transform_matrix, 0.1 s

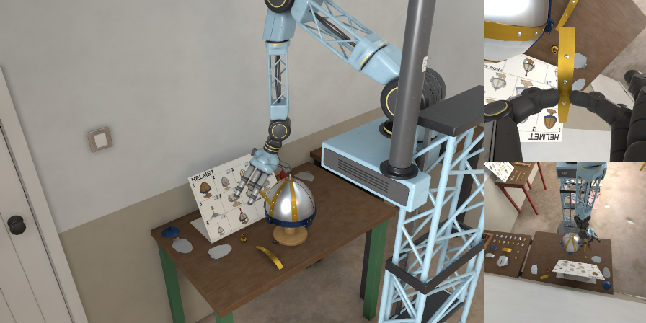R 567 189 289, 21 30 -93, -46 87 18, 12, tips 0 -20 159, 30 95 176, 0 16 161, -30 96 176. Base. Camera -583 1009 1200, 73 -48 -49, -58 -81 -6
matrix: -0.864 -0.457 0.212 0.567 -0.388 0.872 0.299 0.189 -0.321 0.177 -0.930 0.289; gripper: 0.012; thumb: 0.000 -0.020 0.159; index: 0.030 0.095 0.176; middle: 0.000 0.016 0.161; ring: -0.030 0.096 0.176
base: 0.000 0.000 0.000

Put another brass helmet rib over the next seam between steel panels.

matrix: -0.768 -0.590 0.248 0.594 -0.472 0.784 0.403 0.157 -0.432 0.193 -0.881 0.326; gripper: 0.000; thumb: 0.000 -0.013 0.154; middle: 0.000 0.004 0.155; ring: -0.030 0.095 0.177
